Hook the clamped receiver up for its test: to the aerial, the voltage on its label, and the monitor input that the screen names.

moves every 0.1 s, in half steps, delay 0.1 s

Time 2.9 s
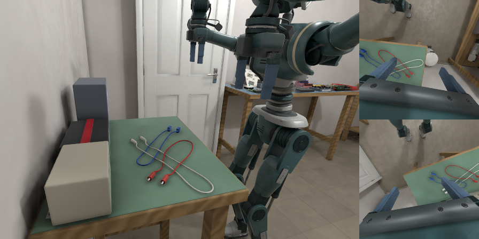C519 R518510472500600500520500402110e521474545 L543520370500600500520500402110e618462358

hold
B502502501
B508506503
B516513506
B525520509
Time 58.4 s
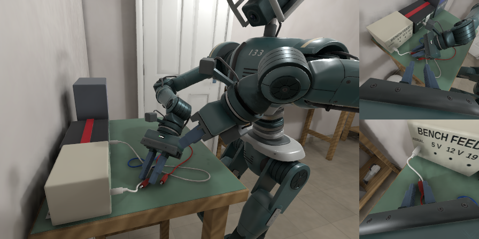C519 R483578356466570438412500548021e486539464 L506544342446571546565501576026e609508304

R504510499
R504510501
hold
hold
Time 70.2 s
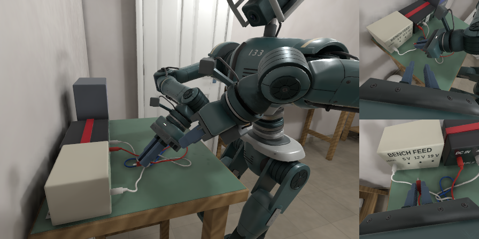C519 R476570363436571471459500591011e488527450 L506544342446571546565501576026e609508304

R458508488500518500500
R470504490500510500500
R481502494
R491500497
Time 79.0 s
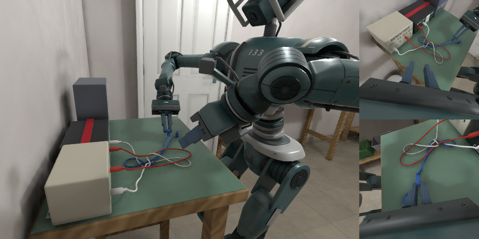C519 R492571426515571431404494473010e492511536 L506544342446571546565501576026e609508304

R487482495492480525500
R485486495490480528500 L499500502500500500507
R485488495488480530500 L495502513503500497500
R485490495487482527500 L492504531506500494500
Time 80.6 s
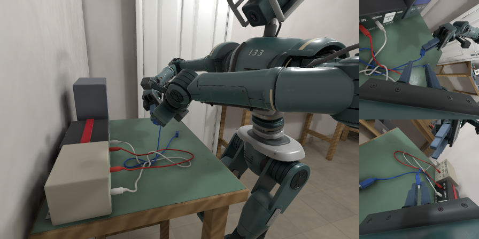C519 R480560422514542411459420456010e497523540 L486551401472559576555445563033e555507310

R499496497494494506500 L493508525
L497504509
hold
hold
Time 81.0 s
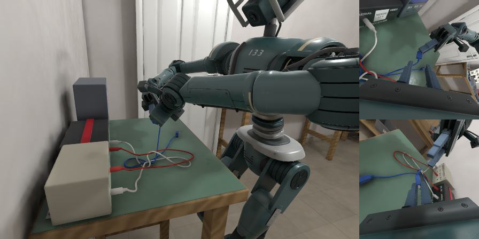C519 R479560421515540410462418457010e498524540 L485552404473558577554443562033e552508312

hold
L495508509
L490516522500498500500
L484524535
L481526542498498499500
L481526542499498497500
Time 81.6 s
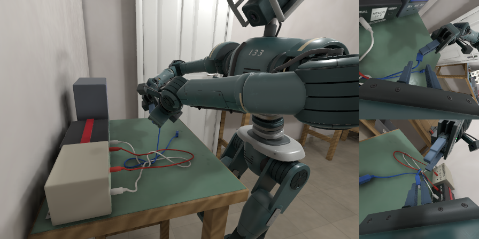C519 R479560421515540410462418457010e498524540 L483555408473558576553443563033e548508314

L486524535
L490518524
L494512517
L497506509
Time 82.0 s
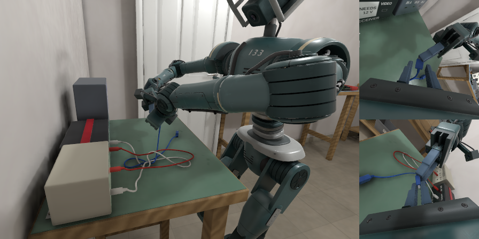C519 R479560421515540410462418457010e498524540 L480560416473559576552443563033e541509320

L499504504
L499502502
hold
hold
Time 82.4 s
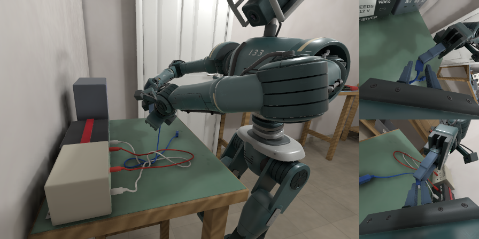C519 R479560421515540410462418457010e498524540 L479562417472559576552443564033e539509321

L500500500500500500467
hold
hold
hold
hold
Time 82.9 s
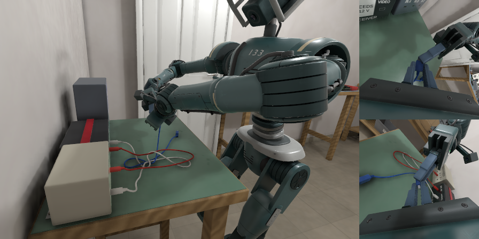C519 R479560421515540410462418457010e498524540 L479562417472559576552443564019e539509321

hold
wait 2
R500500500499500502514
hold
hold
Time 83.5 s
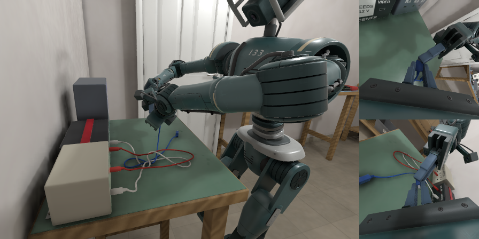C519 R479560421515540410462418457014e498524540 L479562417472559576552443564019e539509321

hold
R498496506
R496492518
R495486532503500499500 L498500499497498501500
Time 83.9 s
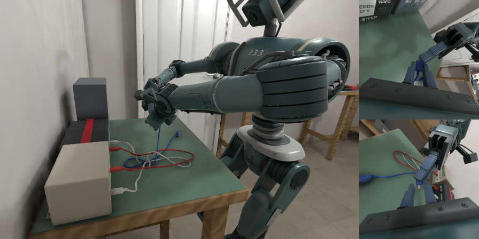C519 R479560422515540410462418457024e498524541 L479562417472559576552443564019e539509321

R497482546504502495500 L494502500494498506500
R502484549509508492500 L489506502488496511500
R509494543513514486500 L480512502482492515500e473418535
R512500532517516482500 L477514500477490518500e467396552
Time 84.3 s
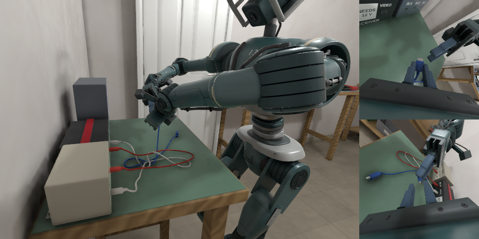C519 R479556431513544411457422455024e505519548 L477562418467562571553450568019e536500324

R515504524517516482500 L479512499478490516500e471416554
R514504520516514484500 L480510502480490514500e480468533
R517506518515516482500 L478510503480486514500e483528511
R518508521516518478500 L471508505480478514500e482558504
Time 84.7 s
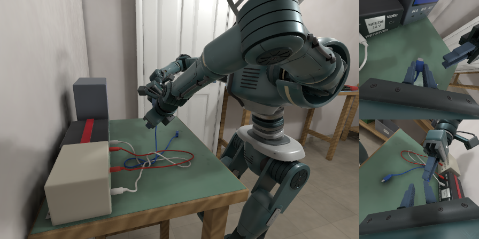C519 R482557437509553416443434452024e508515551 L473565418455568558553468579019e531492332

R519508525517520474500 L465508503482472515500e480552510
R521508526518520472500 L465508505483468513500
R521508526517520474500 L466510505482468511500
R519506525515522474500 L469510504482468509500
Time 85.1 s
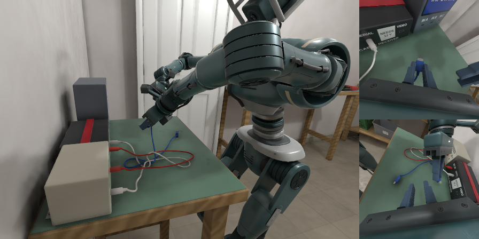C519 R486559442508562422425452454024e512513554 L466567419440571537537484592019e526501337

R519508524514522471500 L472510503485466507500
R521508524514520471500 L474510502490464505500e468502557
R521508526513520473500 L476508502492464504500e471494560
R521508526512520472500 L477508500493464502500e475500561
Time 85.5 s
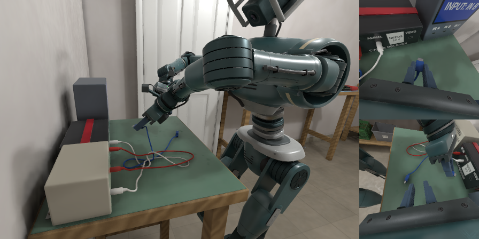C519 R490560447510568427411473463024e515511556 L460569419431571513513495599019e519502348

R519508524510520472500e518500510 L478510501494462500500
R518504523507518473500 L476508502496462501500
R515504518506514477500 L473510499497464501500
R511506512503510484500 L468516495497466501500
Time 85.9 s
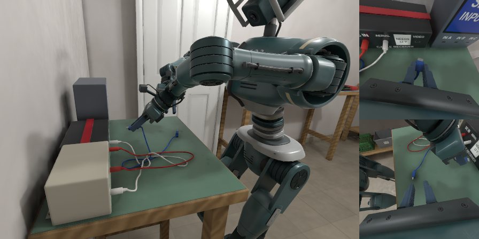C519 R495562452514571431403494475024e519511558 L456572419430571491486499599019e515505361

R504502506503506492500 L463512491500472500500
L462510489500480500500
L468504489500490500500
L479502495
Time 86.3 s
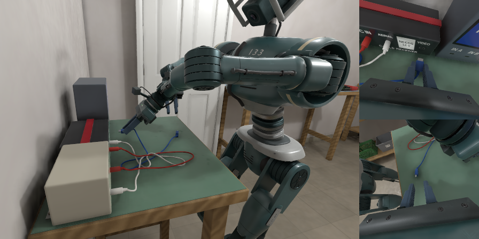C519 R496562453515571431402500479024e520511558 L448574417433571477468500595019e513508367

L488500498
hold
hold
hold
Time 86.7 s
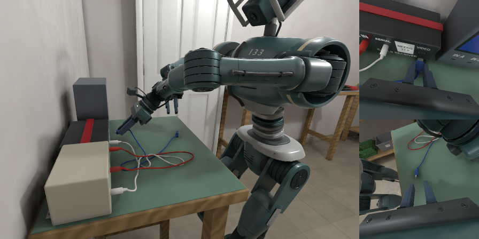C519 R495562453515571431402499479024e520511558 L446574417433571477468500595019e513509367

hold
L492496497500496500500
L486492497501494498500
L484494497501494498500
L484496497
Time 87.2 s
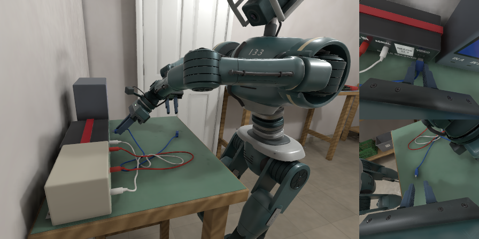C519 R495562453515571431402499478024e520511558 L444573416435572475465500594019e513509368

L485498495
L485498495
L481498494
L475496492
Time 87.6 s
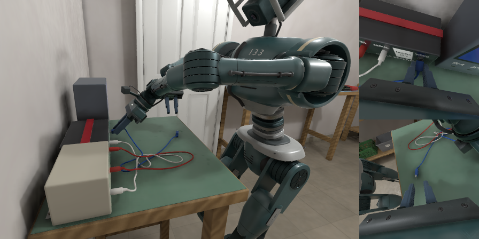C519 R496562453515571431402499478024e520511558 L442573415436573476464500593019e513509369

L470496490
L464496488
L466496488
hold
